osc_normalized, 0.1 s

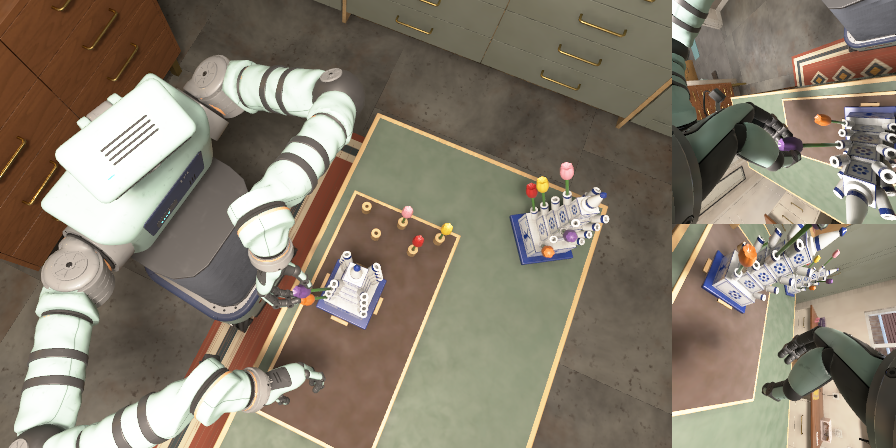R 552 -191 204, 36 -21 -91, 50 87 0, 41, tips 12 12 105, 18 66 106, 3 66 105. L 470 -49 283, 64 19 -75, 33 81 49, 18, tips 13 -24 104, 17 -55 105, 3 -54 105. Base. Camera 590 -129 1102, -15 25 -96, 86 52 0

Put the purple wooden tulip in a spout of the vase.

[0.000, 0.000, 0.000, 0.000, 0.000, 0.000, -0.02, 0.000, 0.000, 0.000, 0.000, 0.000, 0.000, 0.000, 0.000, 0.000, 0.003, 0.006, -0.012, 0.000, 0.000, 0.000, 0.93, 0.000, 0.000, 0.000, 0.000, 0.000, 0.000, 0.000, 0.000, 0.000, 0.000, 0.000, 0.000]
